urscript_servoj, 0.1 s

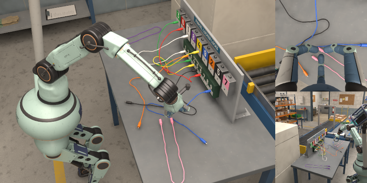R joints 47 36 77 39 66 35, 472 -345 946, 34 32 -88, -10 -92 -38, 16, tips 0 -16 132, 14 8 133, -14 8 132. Torso joints 218. Base. Camera 71 -1322 2088, 16 70 -70, 96 -28 -6
servoj([0.8188, 0.6304, 1.3446, 0.6802, 1.1511, 0.6123])
rq_move(226)
set_thumb([0.000, -0.016, 0.132])
set_index([0.014, 0.008, 0.133])
set_middle([-0.014, 0.008, 0.132])
set_torso([0.218])
set_base([0.000, 0.000, 0.0000])

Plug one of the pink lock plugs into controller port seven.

servoj([0.8726, 0.7820, 1.1700, 0.6543, 1.3671, 0.7607])
set_thumb([0.000, -0.016, 0.133])
set_base([0.000, 0.000, 0.0003])
